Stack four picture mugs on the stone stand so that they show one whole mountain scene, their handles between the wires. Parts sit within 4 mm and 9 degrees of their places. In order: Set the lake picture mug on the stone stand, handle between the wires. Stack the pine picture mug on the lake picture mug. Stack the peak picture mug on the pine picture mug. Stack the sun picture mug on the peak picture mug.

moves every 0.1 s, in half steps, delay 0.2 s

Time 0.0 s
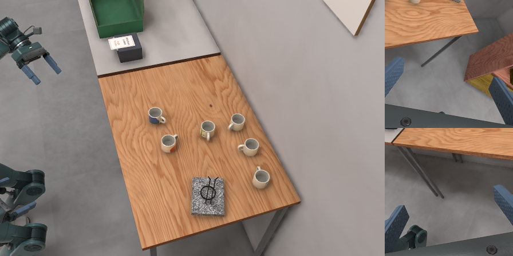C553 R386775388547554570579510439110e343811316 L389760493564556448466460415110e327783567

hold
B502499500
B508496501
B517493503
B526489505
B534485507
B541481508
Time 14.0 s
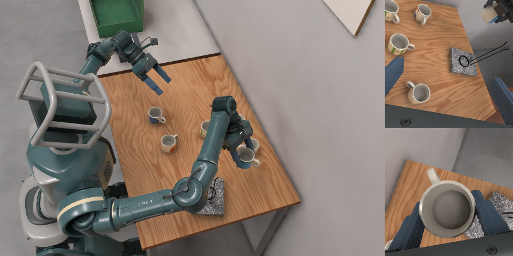C553 R562777421541582460430500429057e514750375 L493760486571556457478460411110e422783551

R475510505500538500500e481472535
R475512505500540500500e481478535
R475516505500540500500e483484536
R472520506500538500500e485488533
R469526506498538499500e486494531
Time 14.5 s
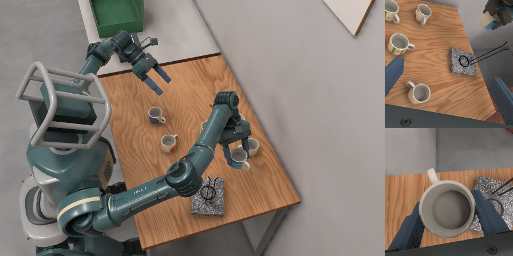C553 R556780422522582447408500461057e508742385 L493760486571556457478460411110e422783551

R469528506498538499500e489498528
R467534507500538500500e493502521
R464542508500538500500e496508516
R461552509500540500500e500514513
R459560510500540500500e503518506
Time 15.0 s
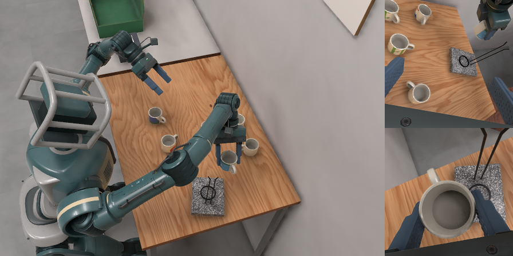C553 R547789424503582443400500495057e506742392 L493760485571556457478460411110e422783551

R457570509500538500500
R456574510500534500500
R464564508500526500500
R475546505500516500500e504512500
R487524502e500502500
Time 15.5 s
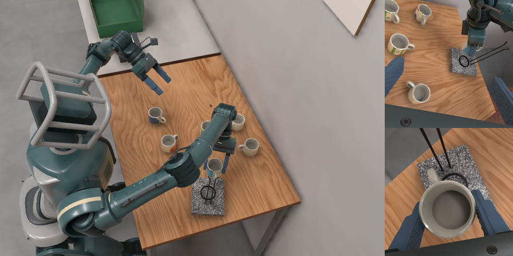C553 R537805426486582444403500525057e508747393 L493760486571556457478460411110e422783551

Re499498502
hold
R500500500500500500500
R499502497
R498510483
R497520467500502500500
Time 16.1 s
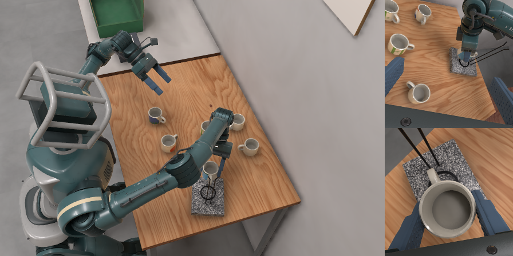C553 R535809427483582445404500529057e509748393 L493760486571556457477460411110e422783551

R499530452e507488461
R497534446e502482462
R496528457e501484473
R498522474e500492484
R499518488e500498496
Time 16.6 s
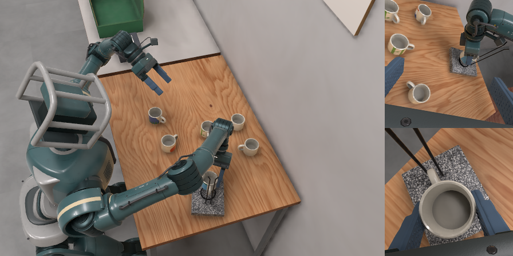C553 R534815418483582445405500530057e510746386 L493760486571556457478460411110e422783551

R500518496
R500514500
R501510503
hold
R500502500
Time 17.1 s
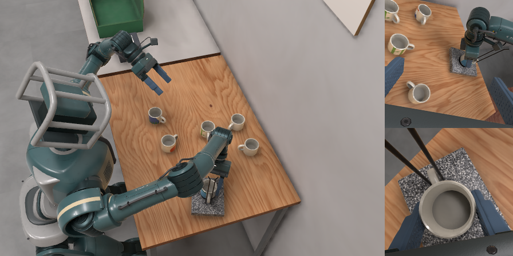C553 R534821414483582445405500530057e510746384 L493760486571556457478460411110e422783551

hold
hold
R500500500
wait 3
R500500500500500500529
hold
hold
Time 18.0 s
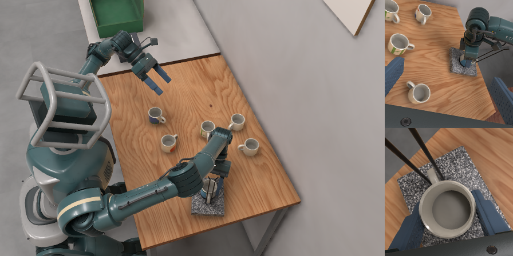C553 R534821414483582445405500530059e510746384 L493760486571556457478460411110e422783551

hold
hold
hold
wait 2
R504486509 L494520506504502505476
R508468518 L490546515511504508500
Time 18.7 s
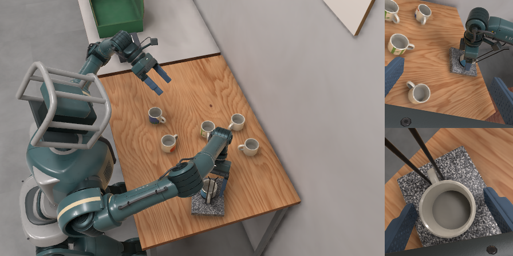C553 R534821414483582445405500530086e511746384 L493760486571556457478460411110e422783551

R519442528500496500500 L482574525518508514500
R534424530500494500500 L478596533523510517500
R552418517500488500500 L474608540528510520500
R567424493502482501500 L473610542531510519500
R578442464502478501500 L472610544531512519500
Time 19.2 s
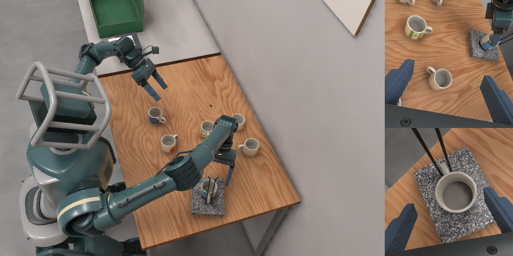C553 R540808420484582445404500527086e509744389 L489777491562568462476470408086e413786552

R583460442501476498500 L470610548530512516500
R582478428501472498500 L470606548530510516500
R577486419500472500500 L472596544529510513500
R573494414500470500500 L478574533524508510500
R568498414500470500500e510500435 L482552525517504507500
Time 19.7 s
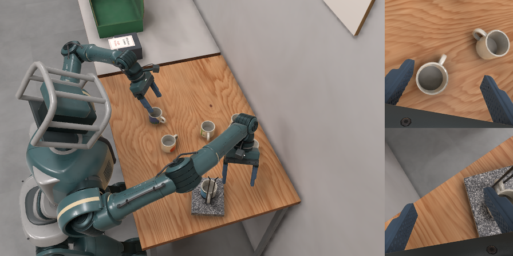C553 R560796407497583444400500506086e509743387 L481805503547585477469492405086e396784552

R564502410502470501500e512504427 L491526513510502503500
R560506409502472501500e510512422 L497508505504500502500
R553506408501472498500e507510420
R545506415501472498500e505512423
R533504434500478500500e501512439
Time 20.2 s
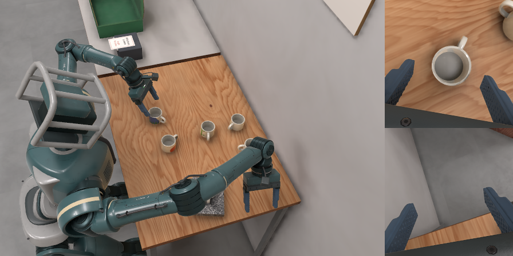C553 R577796384511583446402500480086e512744370 L478815507543589485466500406086e391781552

R522504455500486500500
R511502479500492500500
hold
hold
R500500500
